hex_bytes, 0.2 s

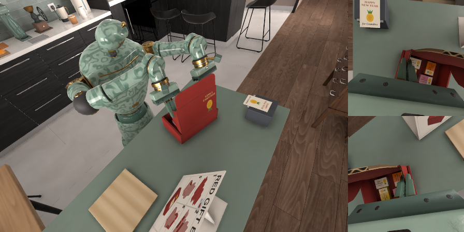R -64 495 439, 25 90 -37, -84 1 -55, 2. L 108 494 567, 29 89 -34, -75 -1 -66, 2. Base. Camera 674, -9 76 65, 99 12 0

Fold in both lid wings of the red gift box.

74D80C80D80297D842F777597F280B8079757B1F7D800800800
